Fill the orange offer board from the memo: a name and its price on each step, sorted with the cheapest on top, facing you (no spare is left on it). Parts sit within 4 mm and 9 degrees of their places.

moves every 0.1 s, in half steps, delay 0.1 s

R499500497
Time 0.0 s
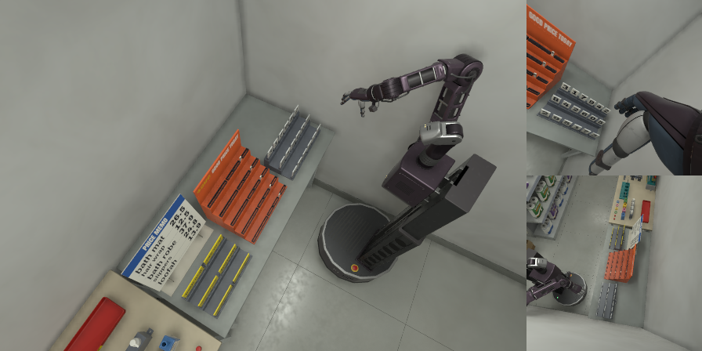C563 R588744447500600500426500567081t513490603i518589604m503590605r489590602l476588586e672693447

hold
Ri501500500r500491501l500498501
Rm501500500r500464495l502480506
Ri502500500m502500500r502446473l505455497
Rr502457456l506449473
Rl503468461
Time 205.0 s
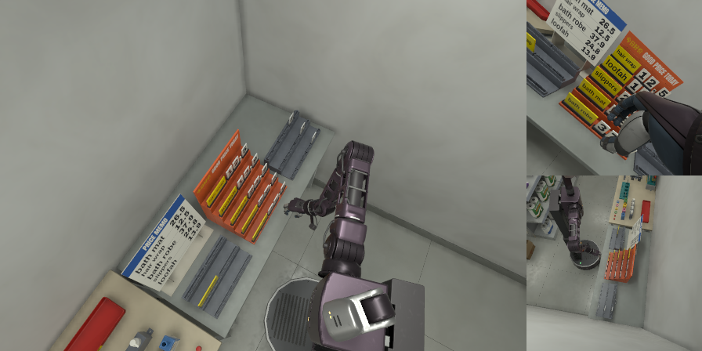C563 R529811355489599499411491544027t512520605i520559605m505559605r491534555l482533550e572710369

hold
hold
R498498499
hold
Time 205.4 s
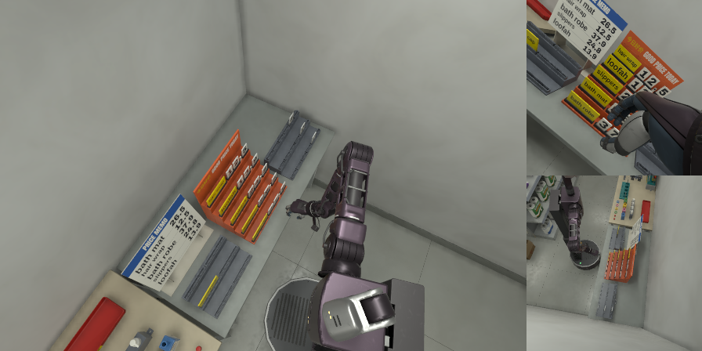C563 R530812355490599499411491544027t512520605i520559605m505559605r491534555l482533550e572710369

hold
hold
hold
hold
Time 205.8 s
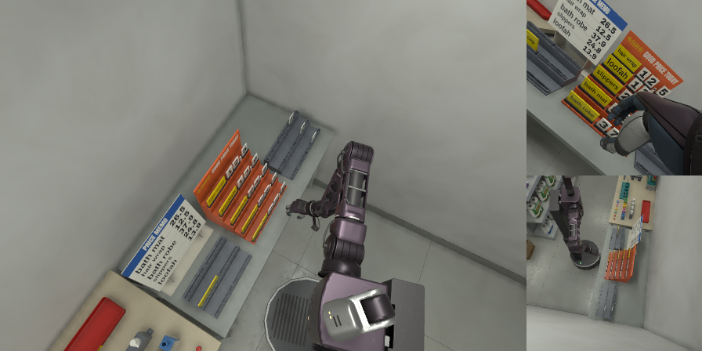C563 R530811355490599499411491544027t512520605i520559605m505559605r491534555l482533550e572710369

hold
hold
hold
hold
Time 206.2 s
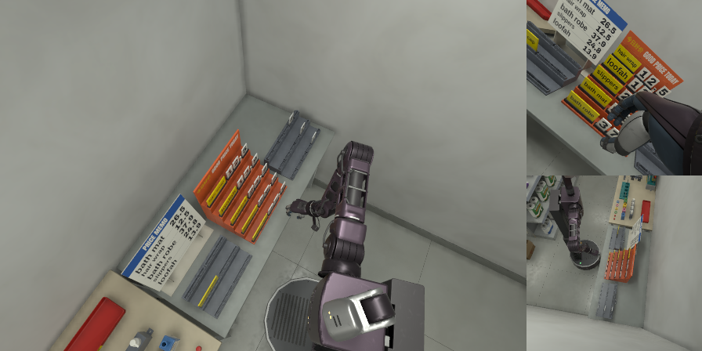C563 R530811355490599499411491544027t512520605i520559605m505559605r491534555l482533550e572710369

done
